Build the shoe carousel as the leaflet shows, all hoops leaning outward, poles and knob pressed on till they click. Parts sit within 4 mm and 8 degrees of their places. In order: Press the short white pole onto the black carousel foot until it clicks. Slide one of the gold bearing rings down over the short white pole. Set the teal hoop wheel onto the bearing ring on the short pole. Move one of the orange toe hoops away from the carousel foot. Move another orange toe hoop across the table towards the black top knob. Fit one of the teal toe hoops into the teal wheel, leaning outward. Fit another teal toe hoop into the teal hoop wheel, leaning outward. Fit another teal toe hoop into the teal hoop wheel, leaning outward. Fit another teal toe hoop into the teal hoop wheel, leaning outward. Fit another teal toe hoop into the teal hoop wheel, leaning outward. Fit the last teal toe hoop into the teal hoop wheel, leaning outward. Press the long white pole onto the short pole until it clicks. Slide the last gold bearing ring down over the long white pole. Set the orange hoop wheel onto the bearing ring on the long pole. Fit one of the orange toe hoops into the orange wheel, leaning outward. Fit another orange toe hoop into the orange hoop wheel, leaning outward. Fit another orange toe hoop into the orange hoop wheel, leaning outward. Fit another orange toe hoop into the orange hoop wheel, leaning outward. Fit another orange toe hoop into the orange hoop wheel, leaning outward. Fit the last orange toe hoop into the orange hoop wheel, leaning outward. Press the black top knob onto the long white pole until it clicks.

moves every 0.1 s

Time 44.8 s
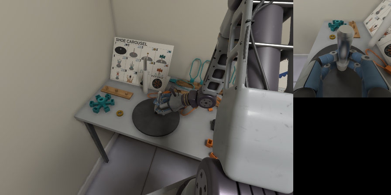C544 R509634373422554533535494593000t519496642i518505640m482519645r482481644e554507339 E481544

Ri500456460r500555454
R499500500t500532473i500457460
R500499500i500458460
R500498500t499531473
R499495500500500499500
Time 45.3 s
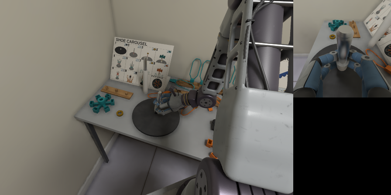C545 R509634373423554533535494593000t519496642i518505640m482519645r482481644e554506338 E481544

R498488499499500498500
R498486499i500457460
Rt500532473
R500498500
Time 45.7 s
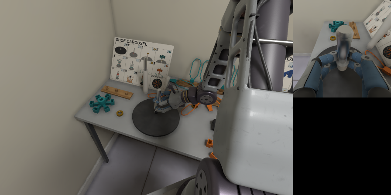C544 R509630373424556532535494593000t519496642i518505640m482519645r482481644e552502335 E481544

hold
Rt499533473
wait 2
R500506500498500499500
R500511500497500498500i500456459
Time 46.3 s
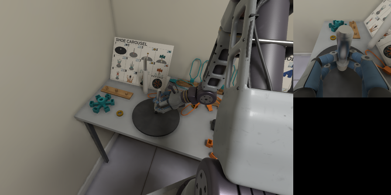C545 R509632373424557531535495594000t518496642i518505640m482519645r482481644e552502335 E481544

R499513500498500498500
R500512500
R500514500
R501518500i500456460
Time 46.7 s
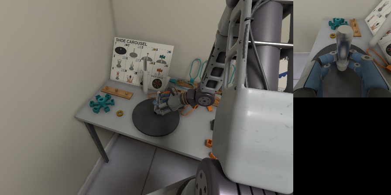C544 R509634373424558531535495594000t519496642i518504640m482519645r482481644e552505338 E481544

R500524500m500445453
R499529501i500457462
R500501501500500500500
R499501502i500458464
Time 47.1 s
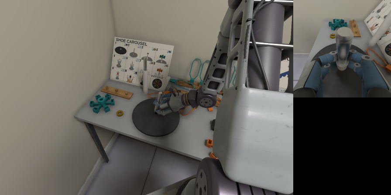C544 R510634373423556532535495594000t518496642i518504639m482519645r482480644e554506338 E481544

R497502502i500457461r500555453
Rt500533472
hold
R500501500r500555454
hold
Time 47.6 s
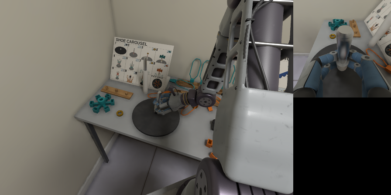C544 R509634373423556532535495594000t519496642i518504640m482519645r482481644e553506338 E481544

R500499500t499531473i500458461
Rt499531472i500459461
R500497500i500458460
R499491499499500499500
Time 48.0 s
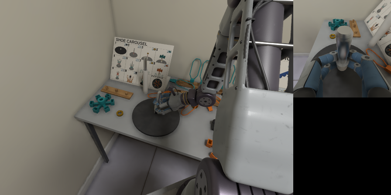C545 R509634373424556532535495594000t518496641i518504640m482519645r482481644e553505338 E481544

R498485499498500498500t500532473
R498488499498500498500
R500495500i500457461
hold
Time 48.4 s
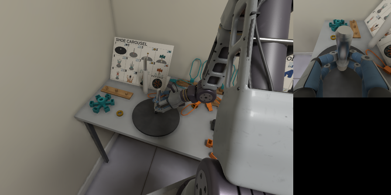C544 R509630373425559530535496594000t519496641i518504640m482519645r482481644e551500334 E481544

Rt500533473
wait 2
R498505502500500499500
R496509503499500498500
R496507503
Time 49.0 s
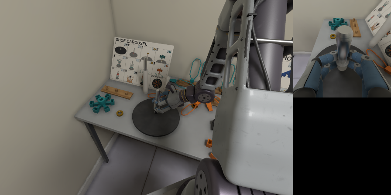C545 R508632373426560530535496594000t519496642i518504640m482519645r482481644e550502335 E481544

hold
hold
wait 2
R500506500
R500511500501500500500
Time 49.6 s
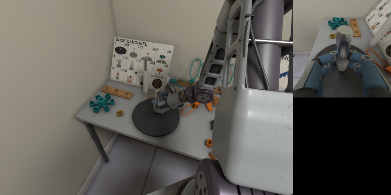C544 R507634374426560530535496594000t519496642i518504640m482519645r482481644e550502336 E481544

R500515500
R500515500
R500517500i500457460
R501516500
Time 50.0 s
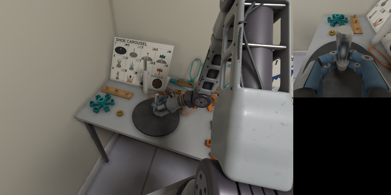C544 R507639374426560530535496594000t519496642i518504640m482519645r482481644e551508340 E481544

R501511500
hold
hold
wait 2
R500510501
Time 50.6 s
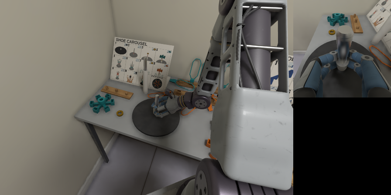C544 R507641374425559531535495594000t519496642i518504640m482519645r482480644e551510342 E481544

R500515501
R501515500i500457461
hold
hold
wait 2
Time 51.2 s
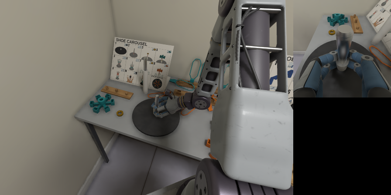C544 R507641374425558531535495594000t519496642i518504639m482519644r482480644e551511343 E481544

R501507500
R501501500
R501500500
hold
R501500501
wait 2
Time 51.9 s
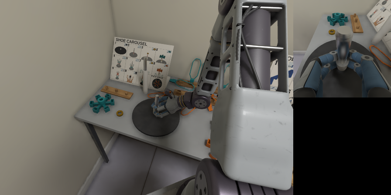C545 R507641374426560530535496594000t519496642i518504639m482519644r482480644e551510342 E481544

R501499501
R501497501
hold
hold
Rt499533472
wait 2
R501498501
R501499501t500527481i500464473m500453469r500547469
Rt500510495i500486493m500481493r500519493
Rt500499500i500499500m500499500r500501500
Ri500501500m500500499r500501500
Rr500501500
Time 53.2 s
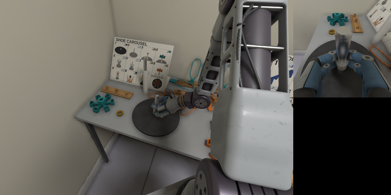C544 R508641374426560530535496594000t519493643i518505641m482521646r482478645e551509342 E481544

R500500500t500501499m500500499r500501500
Rt500499499i500502500m500502500r500499499
Rt500490502i500510503m500507501r500494500
Rt499483503i500517504m500512501r500488500
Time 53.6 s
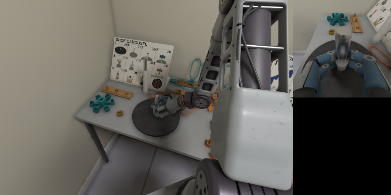C544 R508641374426560530535495594009t519487644i518512642m482525645r482474645e551509342 E481544

Rt499481503i500519504m500512501r500488501
Rt500487502i500515503m500507501r500493501
Rt500493501i500509502m500502501r500498501
Ri500505501m500499500r500501500
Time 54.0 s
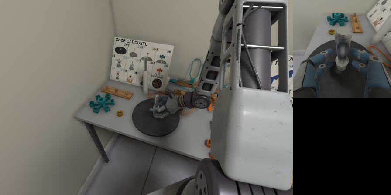C544 R508641374426560530535495594043t518470646i518529646m482534647r482465647e551509342 E481544

Rm500498500r500503500
Rt500499500m500497500r500503500
Rr500503500
hold
R502499500t500499500i500501500
R511491496
R523483494500500499500t500501500i500499500m500498500r500501500
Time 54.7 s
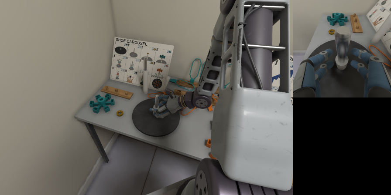C545 R509640373426560530535496594046t518469646i518531646m482531647r482468646e552508340 E481544

R534483501501501494500t500504500i500496500m500495500r500505500
R538491513501502488500t500504500
R529501528501505485500t500504500i500496500m500495500r500505500
R515508539501509484500t500504499i500493499m500493499r500507499
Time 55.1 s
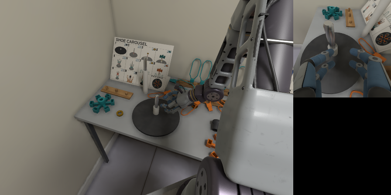C544 R523636378436569534537490592038t518473646i518527646m482526646r482473646e556501333 E481544

R501512544501511484500t500520493i500471489m500471488r500529489
R495510543500513484500t500501500i500499500m500501500r500501500
R490508540499514485500i500507503m500508503
R486505536498515486500t500491504
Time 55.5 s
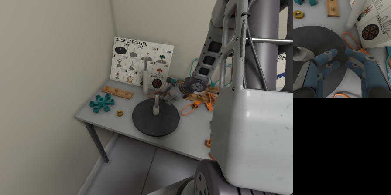C544 R523640395458580542549481585024t518479645i518519645m482518645r482482645e544501336 E481544

R481504531497515487500
R477502526496515488500
R471500519495516489500m500501500
R465498512494516491500
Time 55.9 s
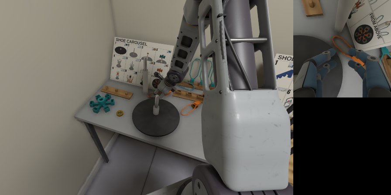C545 R515641406482588544562476574032t518476647i518524647m482524647r482476646e529501336 E481544

R457498502491516493500
R452497494490516494500
R449496485488514496500
R448496479488512498500
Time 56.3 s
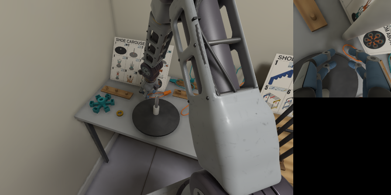C545 R497640404498594534575479562032t518476647i518524647m482524647r482476646e512502334 E481544

R449497474488510499500
R450498472488509500500
R453499469488507501500
R454501468488506501500
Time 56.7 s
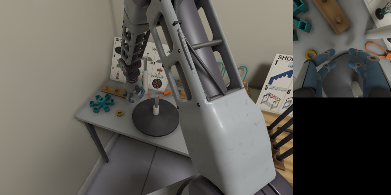C545 R476640392502598518583489555032t518476647i518524647m482524647r482476646e500502329 E481544

R457503468488505501500
R461505470489504501500
R470505476492503502500
R479504483494502502500
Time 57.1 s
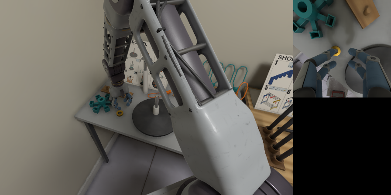C544 R460641380501600503586498551032t518476647i518524647m482524647r482476646e491505327 E481544

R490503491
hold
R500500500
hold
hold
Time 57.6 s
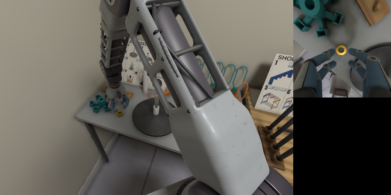C544 R457642378500600500587500550032t518476647i518524647m482524647r482476646e490505327 E481544

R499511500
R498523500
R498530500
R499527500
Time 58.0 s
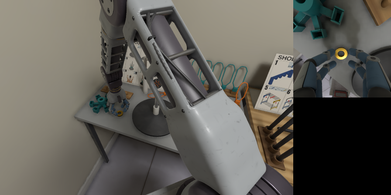C544 R457651378500600500587500550032t518476647i518524647m482524647r482476646e487510330 E481544

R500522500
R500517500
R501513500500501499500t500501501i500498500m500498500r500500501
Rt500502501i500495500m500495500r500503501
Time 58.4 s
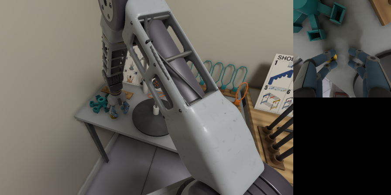C544 R456654378498600501587501550029t518478645i518523647m482523647r482479645e486513332 E481544

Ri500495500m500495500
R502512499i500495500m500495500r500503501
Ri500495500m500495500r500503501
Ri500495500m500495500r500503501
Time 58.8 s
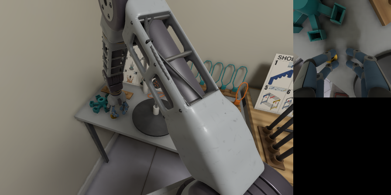C544 R456654378498600501587502550022t517479645i518517647m482517647r482484646e486513332 E481544

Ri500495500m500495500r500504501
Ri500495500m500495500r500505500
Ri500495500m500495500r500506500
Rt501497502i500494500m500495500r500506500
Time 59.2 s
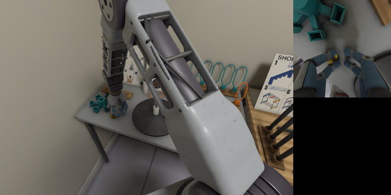C544 R456654378497600501587502550016t517479645i518511647m482511647r482489647e486513332 E481544

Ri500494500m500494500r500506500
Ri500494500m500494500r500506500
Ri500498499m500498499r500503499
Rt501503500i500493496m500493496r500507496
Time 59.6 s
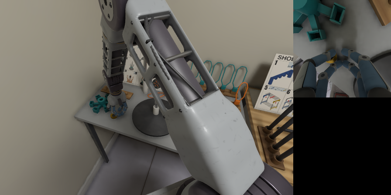C544 R456654378497600501587502550011t518478645i518505646m482507647r482494647e486513332 E481544

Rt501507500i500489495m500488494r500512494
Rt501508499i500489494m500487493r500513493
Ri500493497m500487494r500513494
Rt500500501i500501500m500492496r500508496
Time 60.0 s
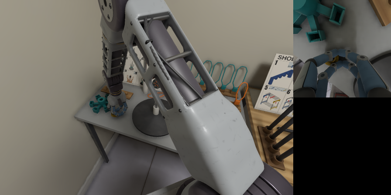C544 R456654378498600501587501550000t519484643i518497642m482506646r482495646e486513332 E481544

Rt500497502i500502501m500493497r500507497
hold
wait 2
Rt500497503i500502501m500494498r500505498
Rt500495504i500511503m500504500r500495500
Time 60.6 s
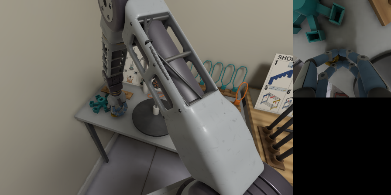C544 R456654378498600501587501549000t519484643i518499643m482507646r482495646e486513332 E481544

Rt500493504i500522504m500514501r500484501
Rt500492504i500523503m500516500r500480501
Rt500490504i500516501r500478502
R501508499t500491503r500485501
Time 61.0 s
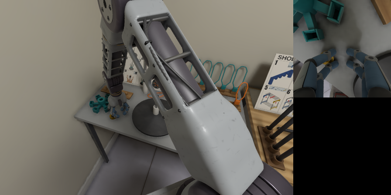C544 R457655378499600501587500549025t519478646i518519646m482519645r482480645e486514332 E481544

Rt500496501i500506501m500506501
Ri500506501m500506501
R500499499t500496502m500506502r500495502
R500490499t500495502i500506502m500506502r500496502
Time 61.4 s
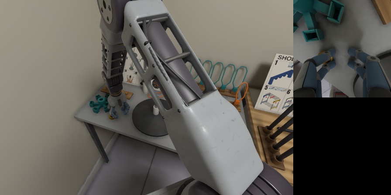C545 R457655378500600500587500549031t518476646i518524646m482524646r482474646e486514332 E481544

R500479500i500503501
R500471500t500500499i500499500m500499500r500503500
R500472500t500502499
R500477500
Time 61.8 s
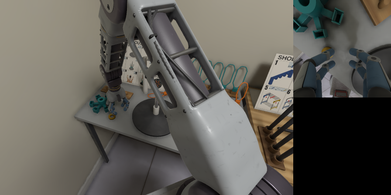C544 R457646378500600501587500549035t518474647i518526647m482526647r482473647e488508328 E481544

R500485501
R500493500t500501500r500501500
R500498500
hold
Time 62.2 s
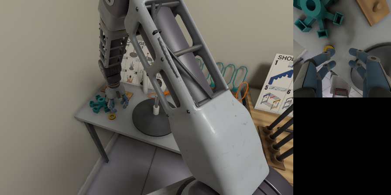C544 R457641378500600500587500549033t518475647i518525647m482526647r482475647e489505327 E481544

hold
hold
R497496499500494500500
R495493498501489501500
R498498499500487501500
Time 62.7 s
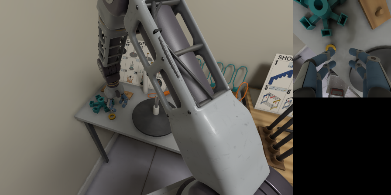C544 R455640377499600501582500558033t518475647i518525647m482525647r482475647e489504326 E481544

R503505501499489500500
R504507502499493499500
hold
hold
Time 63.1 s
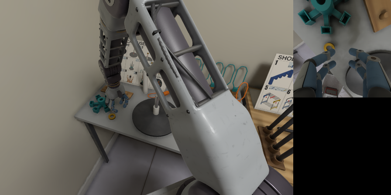C544 R457642378500600500576500564033t518475647i518525647m482525647r482475647e489506327 E481544

hold
hold
R489497493
R478495486501500501500
R473498484501500500500
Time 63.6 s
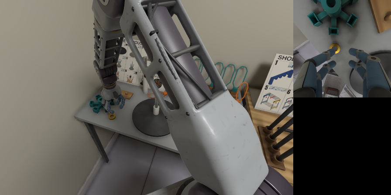C544 R451640374500600501576500564033t518475647i518525647m482525647r482475647e487505325 E481544

R478504488
R487505493499500500500
hold
hold
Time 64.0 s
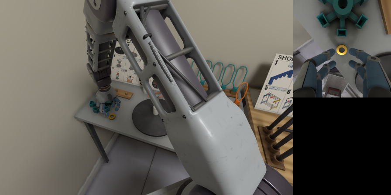C544 R446642372500600500576500564033t518475647i518525647m482525647r482475647e483506323 E481544

R500500500
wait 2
R499512500
R499523501
R499530501
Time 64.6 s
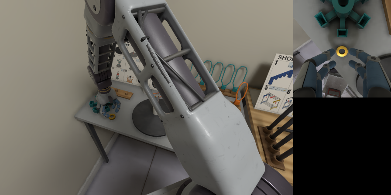C545 R446646372500600500577500564033t518475647i518525647m482525647r482475647e482509325 E481544

R500527500
R500523500
R500517500
R499510501
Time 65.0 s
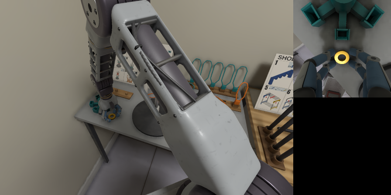C544 R446655372500600500577500564033t518475647i518525647m482525647r482475647e479515329 E481544

Rt500502500i500498500m500498500r500503500
Rt500506500i500495500m500495500r500505500
R500506500
Rt500506500i500495500m500495500r500505500
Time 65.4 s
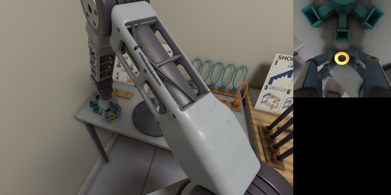C544 R446655372500600500577500564026t518479647i518522646m482523646r482478646e479515329 E481544

Rt500506500i500495500m500495500r500505500
Rt500506500i500495500
Rt500503500i500495500m500500501r500505500
R501506499500501499500t500500499i500495500r500499500
